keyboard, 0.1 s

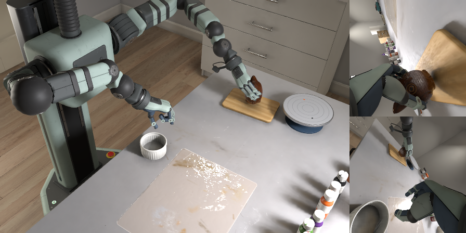R -30 796 857, 16 98 -9, 96 -13 24, 25, tips 12 13 104, 13 65 105, 6 37 62, -9 33 56. L 303 843 1091, 74 67 2, 1 -4 100, 67, tips 13 3 105, 18 -77 106, 3 -75 106, -10 -73 102. Camera 1679, 0 67 75, 100 -1 0

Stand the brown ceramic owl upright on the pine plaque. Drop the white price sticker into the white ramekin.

R> x1 L> f2 x15
